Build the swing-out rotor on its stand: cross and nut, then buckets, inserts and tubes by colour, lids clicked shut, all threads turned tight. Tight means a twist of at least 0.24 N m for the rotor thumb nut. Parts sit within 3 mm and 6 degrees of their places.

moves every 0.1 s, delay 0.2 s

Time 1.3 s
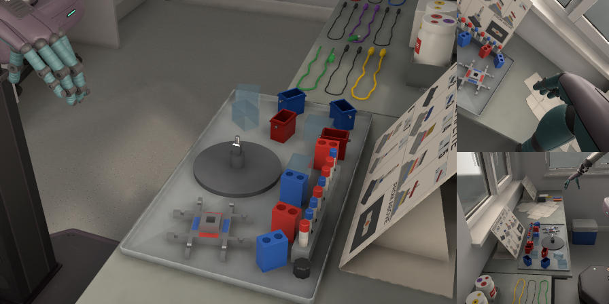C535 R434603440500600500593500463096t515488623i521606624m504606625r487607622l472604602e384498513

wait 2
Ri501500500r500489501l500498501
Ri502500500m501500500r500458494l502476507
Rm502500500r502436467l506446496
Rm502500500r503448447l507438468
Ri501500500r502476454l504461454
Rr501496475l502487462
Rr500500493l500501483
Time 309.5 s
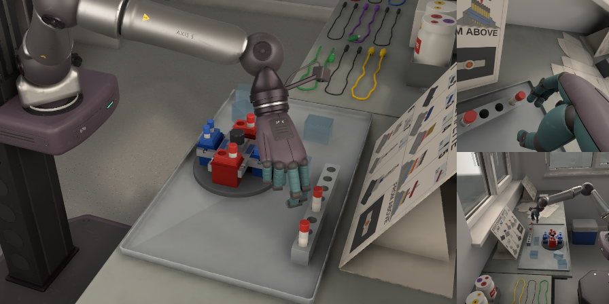C535 R528663447500600500523500403045t515517624i523577625m507577625r490540566l479539560e434594492

R508510487
R503507495
hold
hold
hold
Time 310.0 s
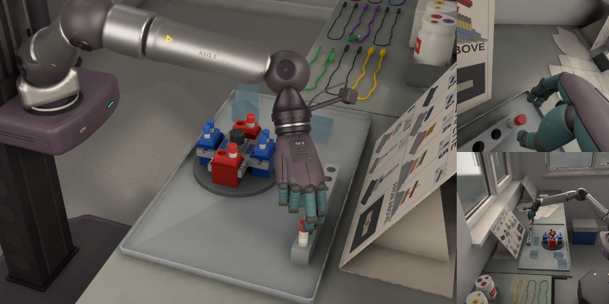C535 R533666440500600500517500401045t515517624i523577625m507577625r490540566l479539560e441601491

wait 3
R499498501
hold
hold
R499499501
hold
hold
R499505501t500512500i500489500m500489500
R499511501
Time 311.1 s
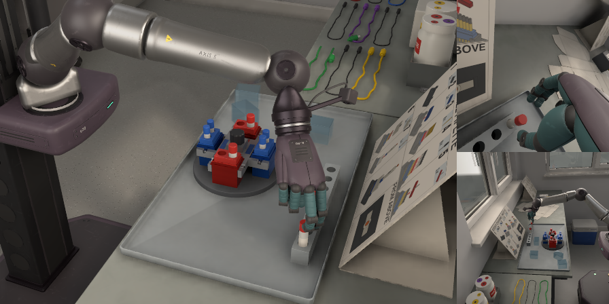C535 R533666440500600500517500401045t515517624i523577625m507577625r490540566l479539560e440601491

R499517501501501500500t500512500i500488500m500488500
R499519501t500511500i500488500m500488500
Rt500502499i500499500m500499500l500501499
Rt500507498i500497499m500497499r500501498l500501498
Rt500501500i500498500m500499500r500501500l500501500
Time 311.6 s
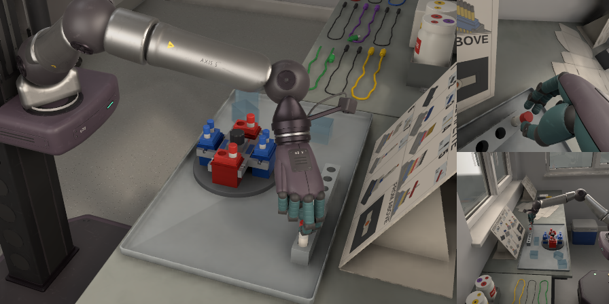C535 R533672440500600501516501401013t515532625i524561626m507561625r490540566l479539560e441602491

Rt500505499i500495499m500495499r500500499l501500500
R499499500t501509498i499494499m499494499r500500497l501500498
Rt501512496i499495498m499495498r500500497
Rr500500497
Ri499495499m500495498r500500497l500500498
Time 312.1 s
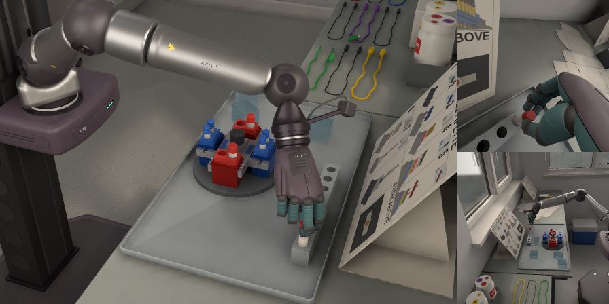C535 R533672440500600501516501401010t515534624i524559625m506560625r490540563l479540557e441603491

Rl500500498
R499498501t501509497i499494498r500500497l500500498
R499491501r500500497l500501498e498500499
R499481501e498497500
R499468501r500501498l500501498e497493503
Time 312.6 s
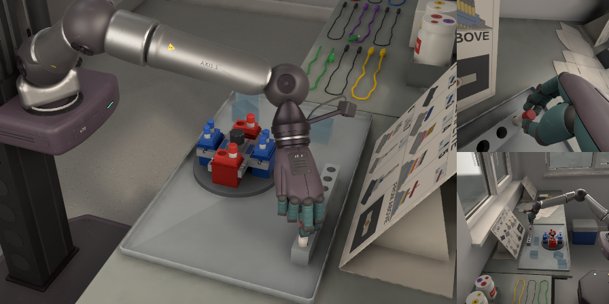C535 R532672440500600501516501401010t515535624i524559625m506560625r490540559l479540554e441602490

R498460503499501500500e497489507
R492461511499504500500
R485467522499507500500r499501499l500501498
R475474535499511500500
R468477545499513500500
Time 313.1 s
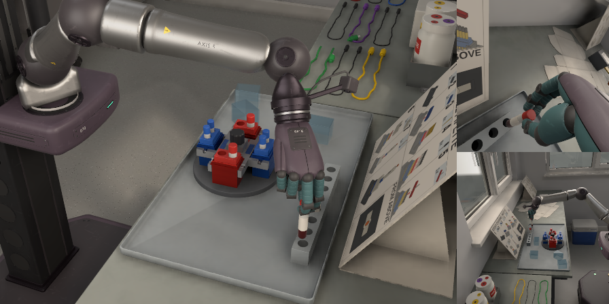C535 R531658443500600500513500401010t515535624i524559625m506560625r490541557l478541552e439597493

R463479551499515500500r500501499e477464523
R461479553499516500500e477466525
R461479554499516500500e478469526
R461479554499516500500e479471529
R461479555499516501500e480473530
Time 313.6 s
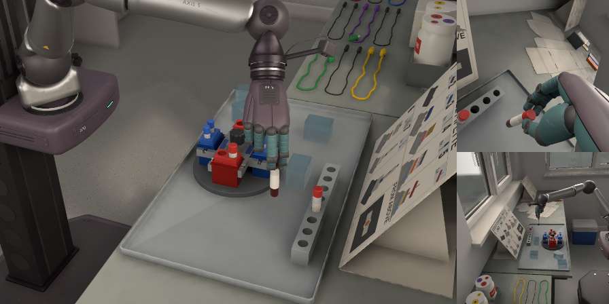C535 R517650463501600498492498400010t515535624i524559625m506560625r490542556l478542551e429582503

R461479554500516501500e481476530
R462482553500515501500e482478529
R465487550500514501500e484482527
R471501541500511501500e489488520
R478515531500507501500e495494511
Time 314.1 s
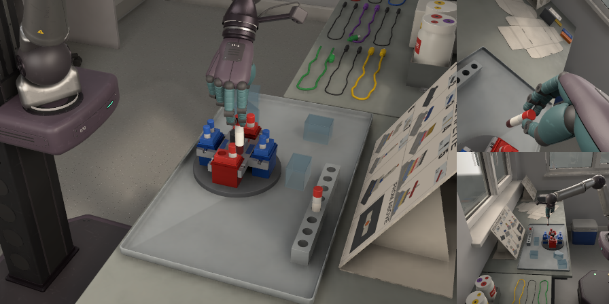C535 R502642485500600496471496404010t515535624i524559625m506560625r490542556l478542551e421572516

R486524518
R493524509
R497517504
R498509501
hold
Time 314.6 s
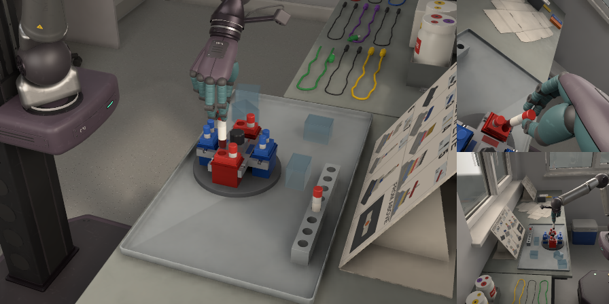C535 R497649493499600496465496406010t515535624i524559625m506560625r490542556l478542551e421571518

hold
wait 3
R500500501
R500501502500501501500
R500503502
R500504502500501502500
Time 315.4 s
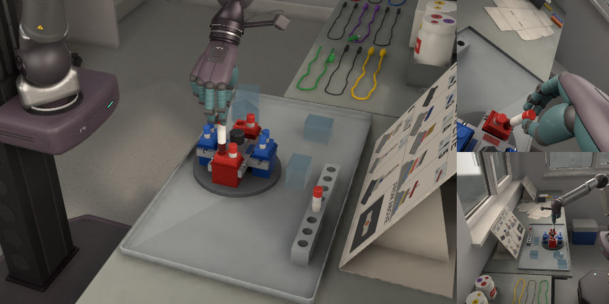C535 R497650493498600496465496406010t515535624i524559625m506560625r490542556l478542551e421571518

R500508501500500501500
R499513500
R499521500
R499527500e509508490
R499529500
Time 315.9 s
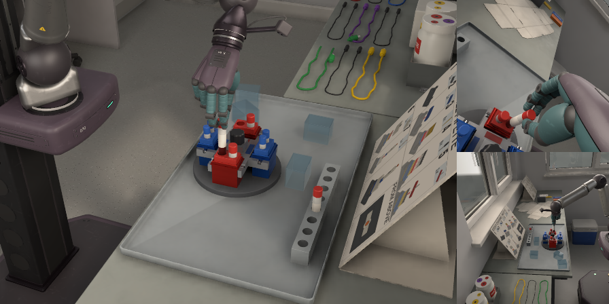C535 R497655494497600496465495407010t515535624i524559625m506560625r490542556l478542551e424572517

R499528500
R499522500
R499517500
R499510500
hold
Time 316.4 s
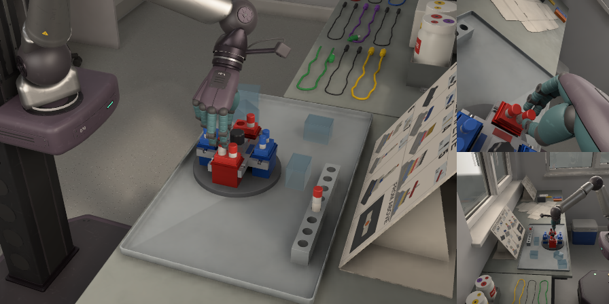C535 R497665494497600496465496407010t515535624i524559625m506560625r490542556l478542551e427575513

hold
hold
hold
hold
hold
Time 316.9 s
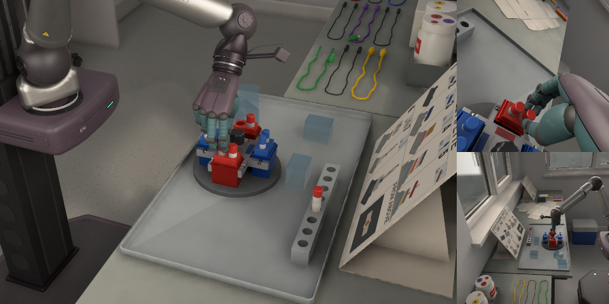C535 R497667494497600496465496407010t515535624i524559625m506560625r490542556l478542551e428576513

R499500499
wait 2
Rt500505499i499497499m500497499
Rt500499500i500500501m500499500
Rt500498500i500502500m500502500
Rt500496500i500504500m500505500
Rt500490500i500512499m500512500r500499502l500499501
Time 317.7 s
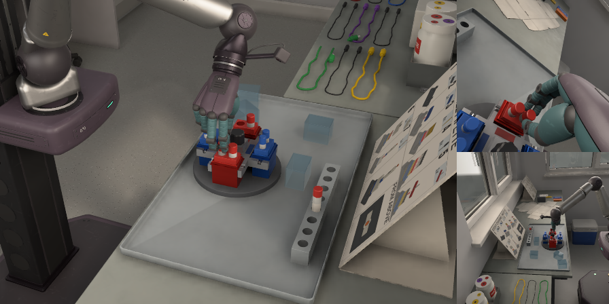C535 R497667493497600496465496407012t515533624i524560626m506560625r490542556l478542551e428576513

Rt500484501i500517500m500517500r500497503l501497503
Rt500487500i500513500m500512500r500498506l500499504
Rt500493500r500499504l500499503
Ri500501500r500500503l500500506
Rr500500502
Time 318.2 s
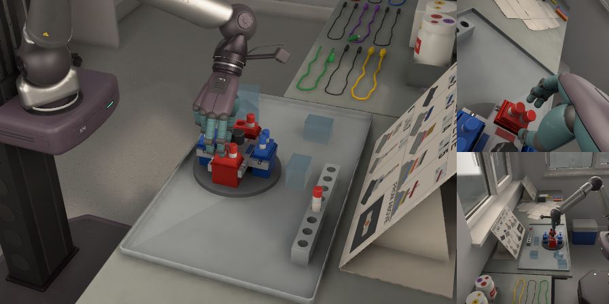C535 R497667493497600496465496407044t515518624i524577625m506577625r490540561l478540554e428576513

R499495500r500500502
R499486500r500500502
R503478497r500500502
R510475492r500500502e499500499
R522480484501500499500e510508491
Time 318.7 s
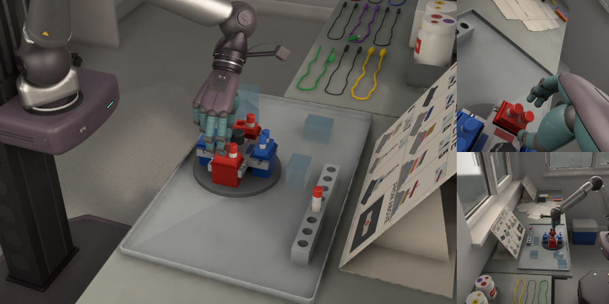C535 R497664493497600496465496407044t515517624i524577625m506577625r490540564l478540559e427575514

R536492475e523519484
R547502468501500499500e535528481
R553508464501500499500e542536481
R555510462501500499500e544540483
R556511461501500498500e546543487
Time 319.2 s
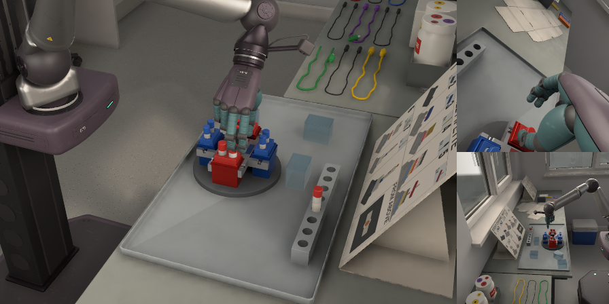C535 R512660483498600498465497407044t515517624i524577625m506577625r490540565l478540559e436582508

R556511462501500498500e547546492
R555511463e547550497
R548510468500500498500
R537508474500500498500
R524505483
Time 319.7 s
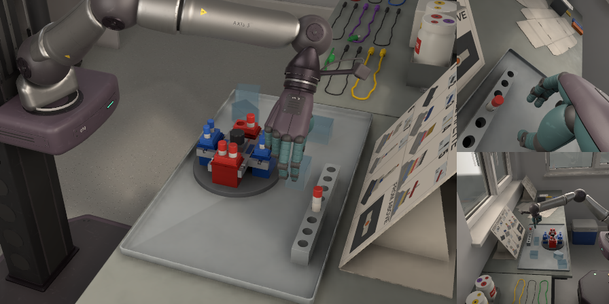C535 R535665468499600500464500407044t515517624i524577625m506577625r490540565l478540559e455601505

R513501491
hold
R501499499
hold
hold
